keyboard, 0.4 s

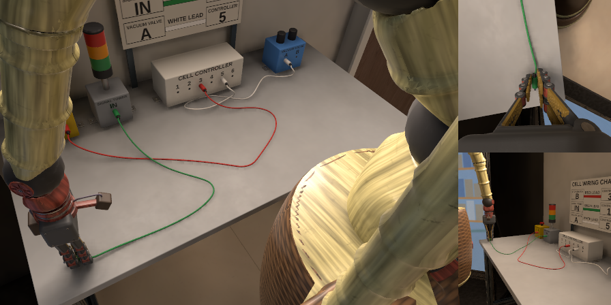R -266 702 342, 0 100 0, 35 0 -94, 13. Base. Camera 729, 5 73 68, 100 -7 0

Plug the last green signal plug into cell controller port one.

> d1 r31 x13
